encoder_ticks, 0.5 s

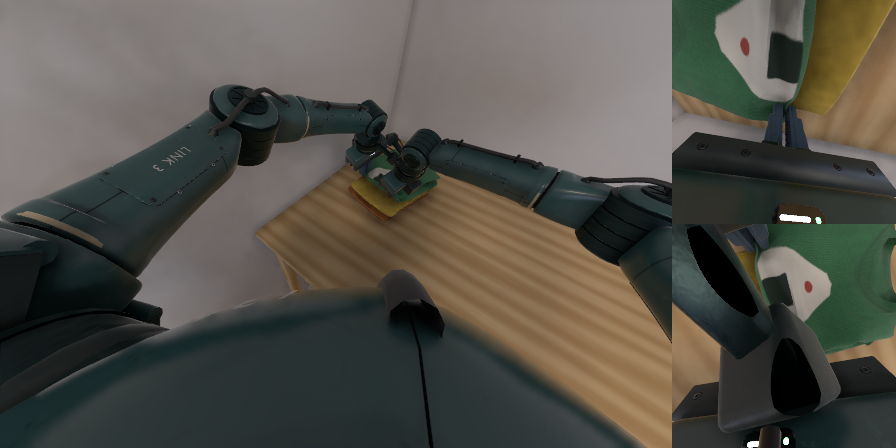R joints 77 16 -91 74 62 -65 13, 592 -25 826, 38 12 -92, 73 -65 22, 6. L joints 87 1 -117 40 96 -58 -88, 667 70 822, 31 2 -95, -73 65 -22, 6. Torso joints 358. Base. Head 14 53. Camera 101 19 1278, 59 15 -79, 25 -97 0
2919,2228,1012,2892,2751,1306,2200,6,3043,2061,715,2499,3143,1393,1043,6,358,0,0,2048,2210,2647

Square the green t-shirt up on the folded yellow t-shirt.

2925,2234,1015,2912,2752,1292,2211,4,3060,2079,714,2542,3135,1390,1067,6,358,0,0,2048,2210,2647
